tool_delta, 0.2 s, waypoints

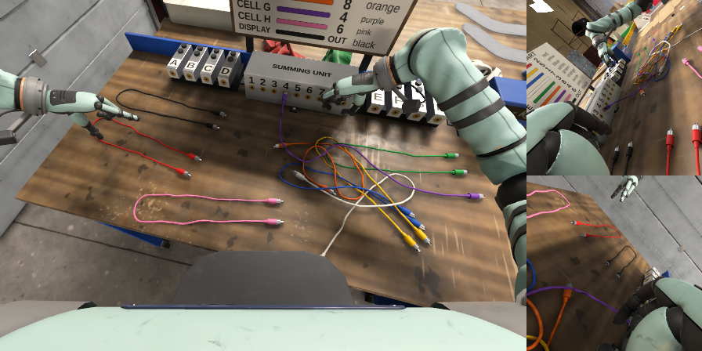R 175 412 386, -13 99 4, -96 -14 23, 13, tips 15 21 90, 14 58 91, 5 37 62. L -320 388 319, 28 96 8, -91 30 -28, 60, tips 13 11 103, 13 -87 104, 5 -37 63. Base. Head 0 57. Camera 530, 0 89 46, 100 0 0

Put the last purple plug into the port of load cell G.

R511448484494501502499t500500500i500500500m500500499 L500500500500500500501t500500500i500498500m500500500 B500500500
